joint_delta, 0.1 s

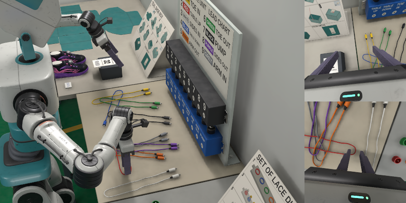R joints 74 65 -84 127 -100 87 -118, 352 -261 890, 0 0 -100, -1 -100 0, 34. L joints 51 81 -39 125 73 -80 40, 465 365 1022, 50 -1 -87, -2 -100 0, 128. Torso joints 381. Base. Camera 144 -1413 2047, 22 78 -58, 96 -28 -2

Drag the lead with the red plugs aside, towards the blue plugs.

R473497486491466474498500
